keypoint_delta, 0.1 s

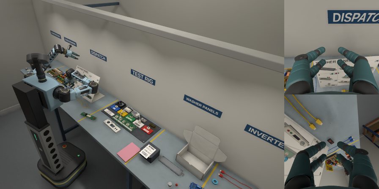R -742 1055 1651, -34 89 32, -92 -23 -33, 27, tips 19 -21 131, 19 21 131, -19 21 131, -19 -21 131. L -677 799 1845, 58 58 58, 71 0 -70, 30, tips 19 23 131, 19 -23 131, -19 -23 131, -19 23 131. Base. Camera 1219, 3 57 82, 100 -5 0

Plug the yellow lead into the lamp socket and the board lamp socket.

R513535494507502503511514473t500500500i500500500m500501500r500500500 L500500500504500497497500503t500499500i500500500m500500500r500500500 B500500500
